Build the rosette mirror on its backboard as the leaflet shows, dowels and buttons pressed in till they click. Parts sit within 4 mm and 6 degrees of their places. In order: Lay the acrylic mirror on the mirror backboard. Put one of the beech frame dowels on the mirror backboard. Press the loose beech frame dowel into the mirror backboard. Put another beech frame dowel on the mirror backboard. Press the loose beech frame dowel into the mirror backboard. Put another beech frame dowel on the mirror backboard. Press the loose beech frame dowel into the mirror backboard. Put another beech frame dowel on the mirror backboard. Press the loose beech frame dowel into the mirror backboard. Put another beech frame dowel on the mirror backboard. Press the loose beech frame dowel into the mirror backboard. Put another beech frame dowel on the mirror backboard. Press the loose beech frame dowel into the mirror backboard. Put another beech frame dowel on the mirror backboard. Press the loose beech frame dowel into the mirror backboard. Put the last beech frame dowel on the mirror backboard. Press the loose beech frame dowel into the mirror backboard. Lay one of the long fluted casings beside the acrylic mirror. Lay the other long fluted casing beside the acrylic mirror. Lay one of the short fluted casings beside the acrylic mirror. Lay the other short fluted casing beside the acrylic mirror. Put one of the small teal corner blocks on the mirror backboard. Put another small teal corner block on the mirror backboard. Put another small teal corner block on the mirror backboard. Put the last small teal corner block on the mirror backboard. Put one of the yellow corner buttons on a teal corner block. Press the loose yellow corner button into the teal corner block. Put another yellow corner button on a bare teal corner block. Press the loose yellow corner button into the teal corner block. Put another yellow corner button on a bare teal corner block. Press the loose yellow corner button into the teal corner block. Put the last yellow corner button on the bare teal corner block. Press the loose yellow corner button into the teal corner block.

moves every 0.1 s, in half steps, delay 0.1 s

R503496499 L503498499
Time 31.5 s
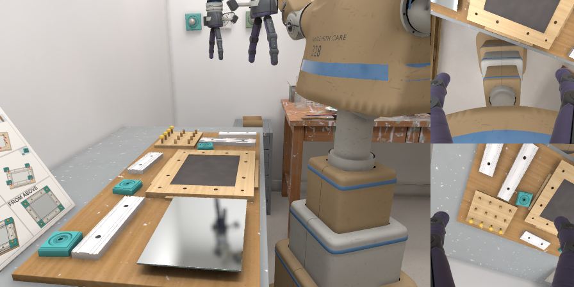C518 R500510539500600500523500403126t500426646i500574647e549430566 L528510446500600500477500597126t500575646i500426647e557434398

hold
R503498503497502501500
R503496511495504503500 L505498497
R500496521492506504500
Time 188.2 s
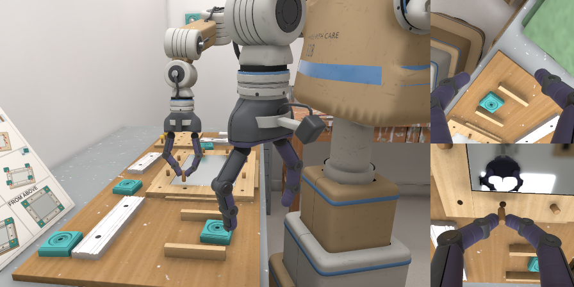C518 R477576426498599485599500486004t500489646i500510646e502488482 L512553338500600500416500446080t500548646i500452646e553464309

R504512501
R501510503
R501510504
R503508505
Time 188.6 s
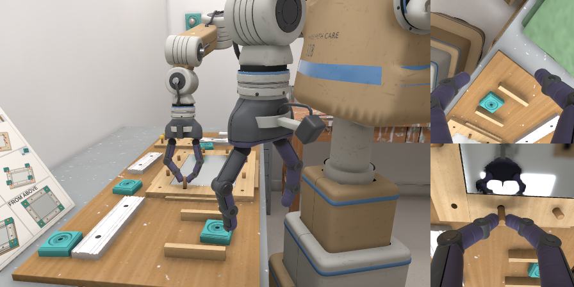C518 R478580425498599485599500486004t500489646i500510646e502491480 L512553338500600500416500446080t500548646i500452646e553464309

R503506503
R503504503
hold
hold
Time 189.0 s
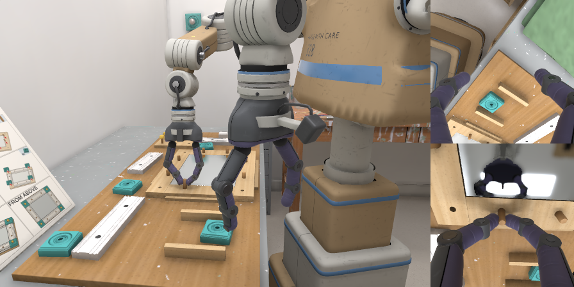C518 R478581425498599485599500486004t500489645i500510646e503492480 L512553338500600500416500446080t500548646i500452646e553464309

hold
R503498503
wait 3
R503496503
hold
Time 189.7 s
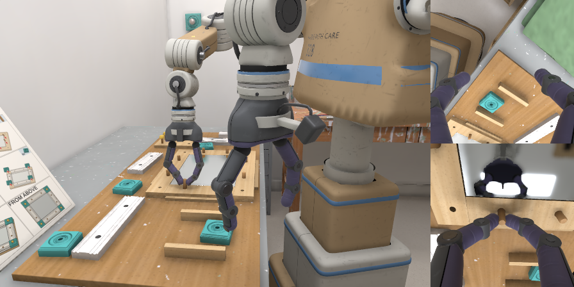C518 R478581425498599485599500486004t500489645i500510646e503492480 L512553338500600500416500446080t500548646i500452646e553464309

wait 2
R503498503t500507497i500488495
R503500503t500502499i500496499
Rt500499500i500501500
Rt500497500i500504500
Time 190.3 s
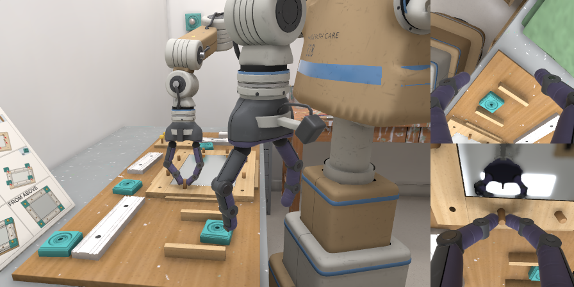C518 R478581425498599485599500486006t500488646i500510647e503492480 L512553338500600500416500446080t500548646i500452646e553464309

Rt500497500
hold
R503498503i500503500
hold
R501494503
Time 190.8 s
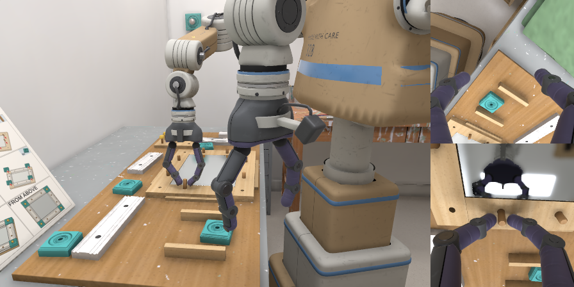C518 R478582425498599485599500486012t500485646i500514647e503492480 L512553338500600500416500446080t500548646i500452646e553464309

R501486503t500499500
R503478505
R503478505
R501482504
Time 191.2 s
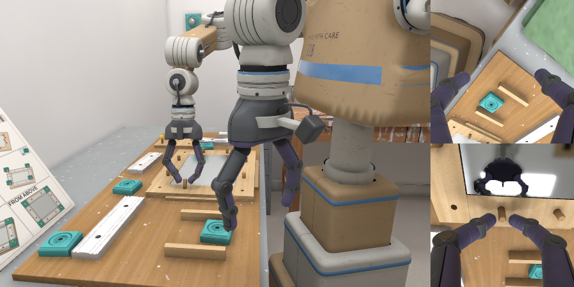C518 R478579425498599485599500486015t500484646i500516647e502491481 L512553338500600501416500446080t500548646i500452646e553464309

R501488503
hold
hold
Rt500504500i500495500
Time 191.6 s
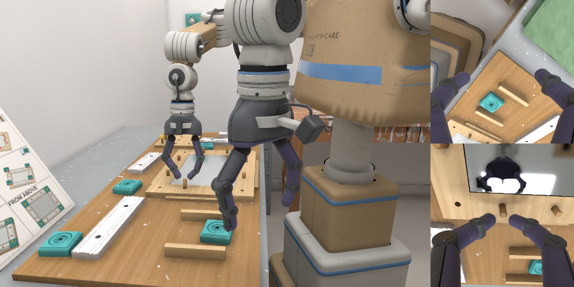C518 R477577425498599485599500486015t500484646i500516647e502489481 L512553338500600501416500446080t500548646i500452646e553464309

hold
Ri500495500
Rt500504501i500495500
Rt500504501i500495500
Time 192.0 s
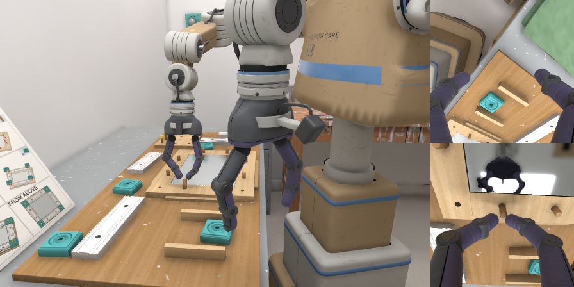C518 R477577425498599485599500486006t500488646i500510647e502489481 L512553338500600500416500446080t500548646i500452646e553464309

Rt500505500i500495500
R503498503t500506500i500495500
R503506503t500504498i500494497
R503512503t500506497i500491496
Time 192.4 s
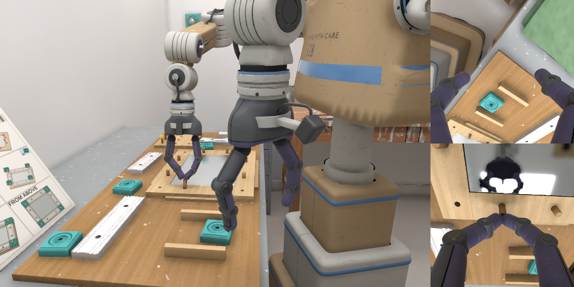C518 R477578425498599485599500486000t500493647i500506647e502490481 L512553338500600500416500446080t500548646i500452646e553464309

R503514503t500507496i500489495
R501516504t500508497i500489496
R500516506t500509497i500487495
R502516507t500510496i500486494
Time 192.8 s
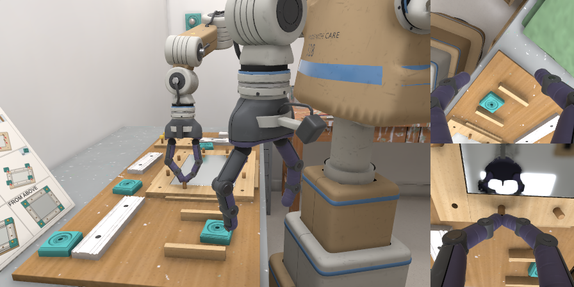C518 R477580425498599485599500486000t500493646i500506646e502491481 L512553338500600500416500446080t500548646i500452646e553464309

Ri500485493
Rt500511495i500484493
Ri500483492
hold
R503504505t500510495i500484492
R504486508t500498499i500497498
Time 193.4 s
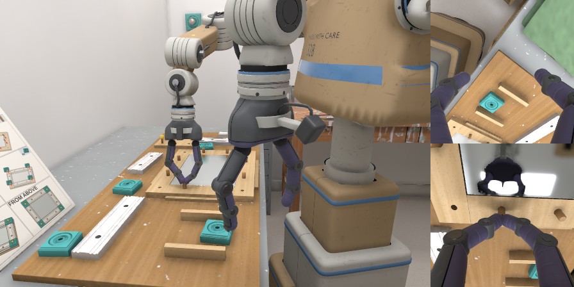C518 R477580425498599485599500486000t500494646i500506646e502491480 L512553338500600500416500446080t500548646i500452646e553464309

R507466517502496501500t500483501i500520501
R515460540502484501500t500470501i500534501
R522466565503474499500t500474501i500534501
R523480580504468499500t500479499
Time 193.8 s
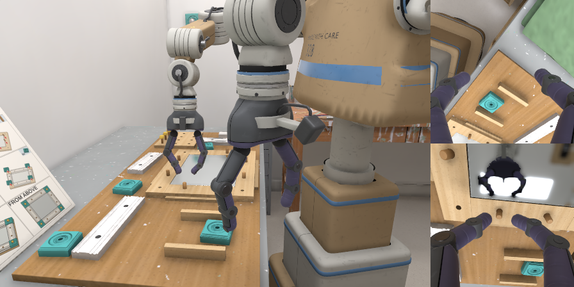C518 R479574431498599486600501494037t500473647i500526648e500488486 L512553338500600501416500446080t500548646i500452646e553464309

R526490585504464499500i500510499
R527496588504464499500
R528498586504464499500
R527498588504464499500
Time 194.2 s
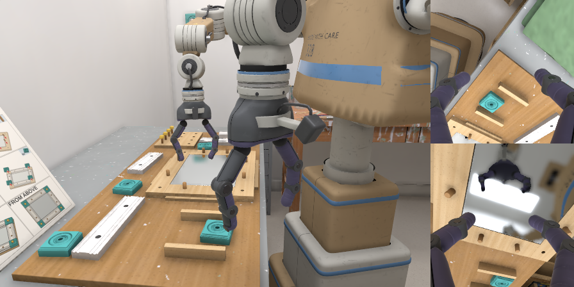C518 R485573449501599489598501520066t500458646i500541647e498484503 L512553338500600501416500446080t500548646i500452646e553464309

R525498587504464499500
R525498587504464499500
R528498586504464499500e510484564
R528498586504464501500
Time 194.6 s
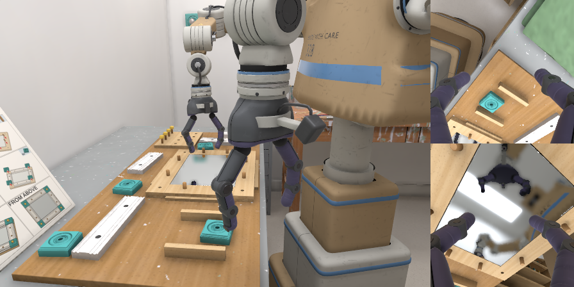C518 R490573468503600492589501546067t500458646i500541647e499483519 L512553338500600501416500446080t500548646i500452646e553465309

R528498586504464501500
R528498586504464501500
R527498584504466501500
R526498585504466501500
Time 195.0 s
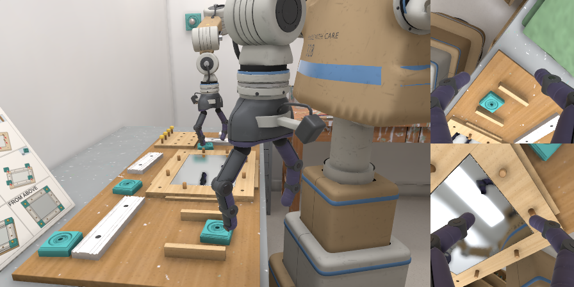C518 R496573486503600495573501568067t500458646i500541647e503480534 L512553338500600501416500446080t500548646i500452646e553465309

R526498585504466501500
R526498585503464503500
R527498584503464503500
R528498584503464503500e554498563
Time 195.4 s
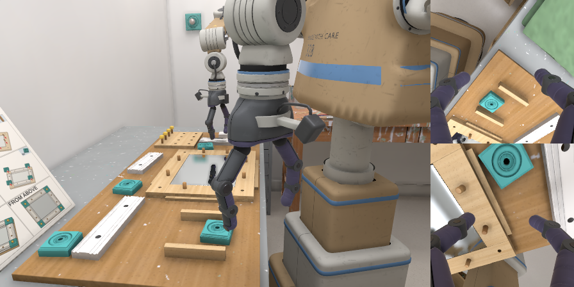C518 R502573505502600498552501585067t500458646i500541647e513480550 L512553338500600501416500446080t500548646i500452646e553465309

R528500584501466503500e561500559
R526504579501468503500
R522510570501470503500
R518516551502478501500
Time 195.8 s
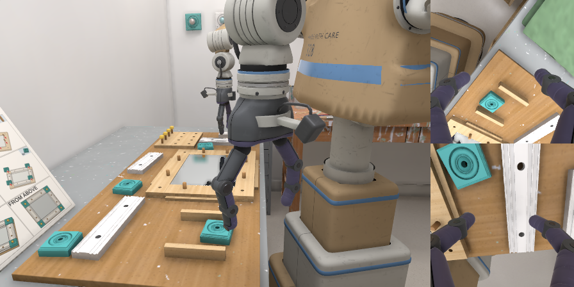C518 R507574523500600499529501596067t500458646i500541647e527480564 L512553338500600500416500446080t500548646i500452646e553465309

R511516531502486501500
R506508514
hold
R503498499
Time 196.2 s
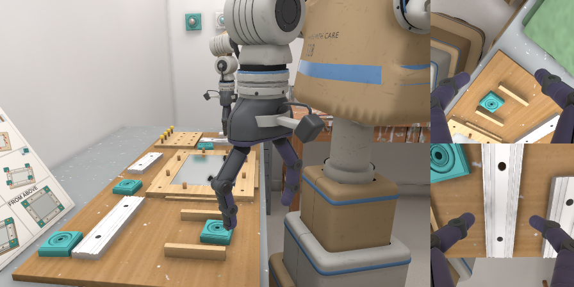C518 R509577529500600500521500598067t500458646i500541647e534483569 L512553338500600500416500446080t500548646i500452646e553464309

hold
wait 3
R501498496
hold
R501496498
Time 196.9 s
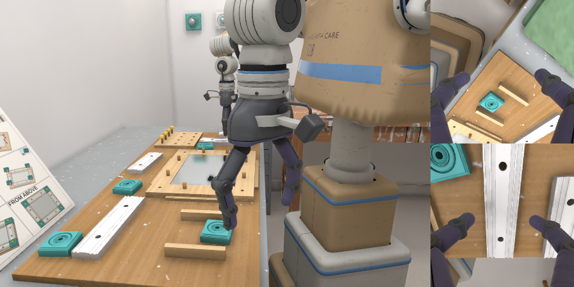C518 R509577528500600500521500598067t500458646i500541647e533483569 L512553338500600500416500446080t500548646i500452646e553464309

hold
hold
R503498499
hold
R503498499500498500500
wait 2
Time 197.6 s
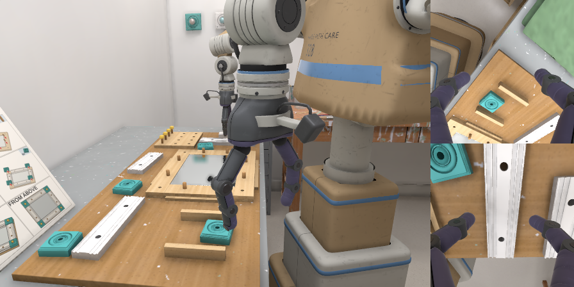C518 R509577528500600500520500598067t500458646i500541647e533483569 L512553338500600500416500446080t500548646i500452646e553464309

hold
hold
R502508501
R502520501
R502532501
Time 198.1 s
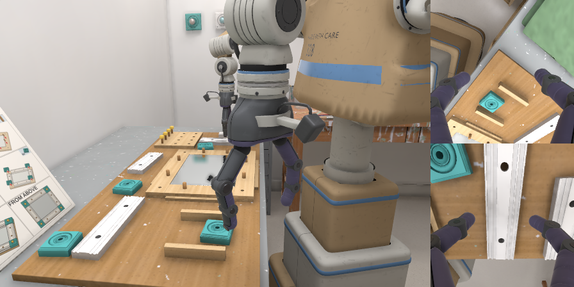C518 R509578528500600500520500598067t500458646i500541647e533483569 L512553338500600500416500446080t500548646i500452646e553464309

R502538501
R502532501
R502522501500500500500
R502510501
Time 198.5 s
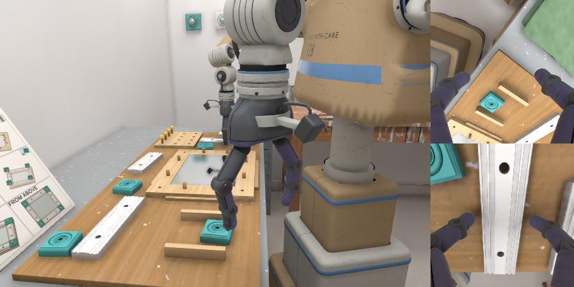C518 R509587528500600500520500598067t500458646i500541647e530486567 L512553338500600500416500446080t500548646i500452646e553464309

hold
hold
Rt500505500i500495500
hold
Rt500505500i500495500
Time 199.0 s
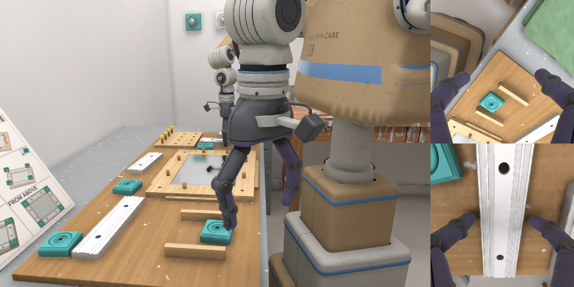C518 R509587528500600500520500598063t500460646i500540647e530487567 L512553338500600500416500446080t500548646i500452646e553464309

Rt500505500i500495500
R503498499t500505500i500495500
Rt500505500i500495500
Rt500505500i500495500
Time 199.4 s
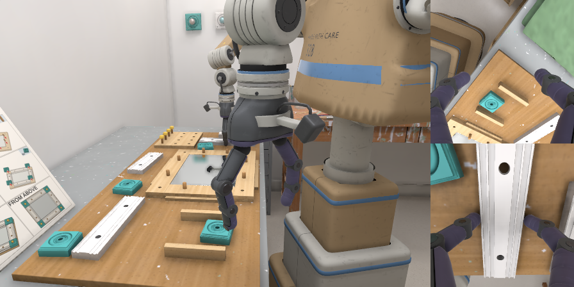C518 R509587528500600500520500598051t500466646i500534647e530487567 L512553338500600500416500446080t500548646i500452646e553464309

Rt500499500i500499500
Rt500506499i500491498
Rt500512497i500481495
Rt500518495i500474492
Ri500476493
Rt500518496i500475493
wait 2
R502492501
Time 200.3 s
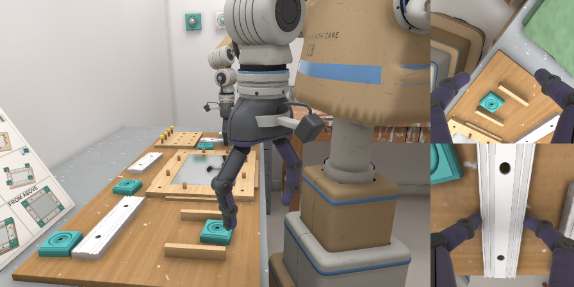C518 R509587528500600500520500598046t500469646i500531646e530487567 L512553338500600500416500446080t500548646i500452646e553464309

R502488501
R503484499
R501476496
R502450488500508500500
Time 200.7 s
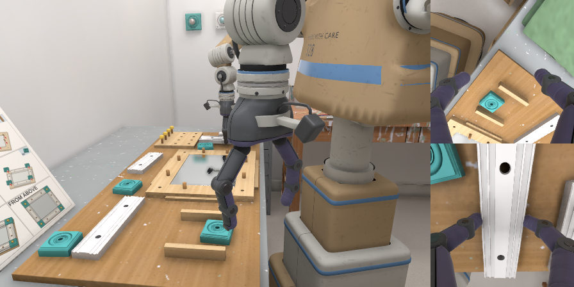C518 R509585528500600500520500598046t500469646i500531646e531486567 L512553338500600500416500446080t500548646i500452646e553464309

R501428475500516500500
R500436458500526500500
R500458446501534498500
R499472441501538498500
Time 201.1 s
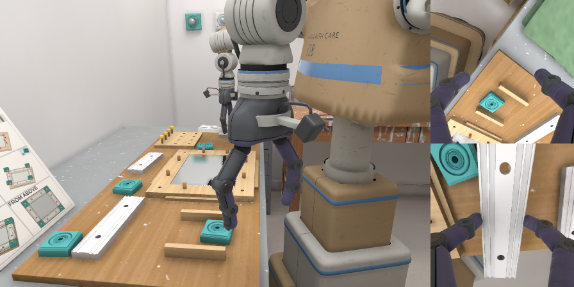C518 R509573522500600500534500594046t500469646i500532646e530482566 L512553338500600500416500446080t500548646i500452646e553464309

R499484441500536500500
R501492442500536500500
R501496444500538500500
R501498444500538500500
